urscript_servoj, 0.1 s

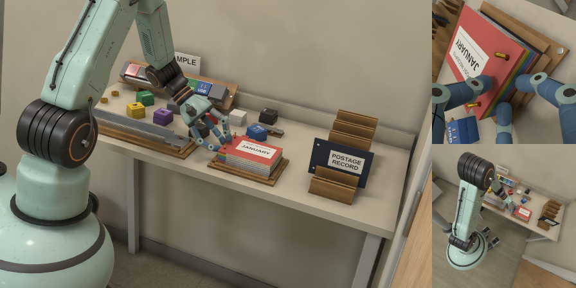R joints -21 25 120 -71 59 -30, 424 -32 48, 25 -73 -63, -20 60 -77, 30, tips 0 -23 147, 20 11 146, -20 12 146. Torso joints 190. Base. Camera -449 -803 698, 64 59 -49, 70 -71 7
servoj([-0.3678, 0.4296, 2.0898, -1.2409, 1.0338, -0.5218])
rq_move(202)
set_thumb([0.000, -0.023, 0.147])
set_index([0.020, 0.011, 0.146])
set_middle([-0.020, 0.012, 0.146])
set_torso([0.190])
set_base([0.000, 0.000, 0.0000])

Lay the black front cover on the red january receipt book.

servoj([-0.3707, 0.4148, 2.0903, -1.2294, 1.0397, -0.5252])
rq_move(206)
set_thumb([0.000, -0.020, 0.147])
set_index([0.018, 0.010, 0.146])
set_middle([-0.018, 0.010, 0.147])
set_base([0.000, 0.000, 0.0001])
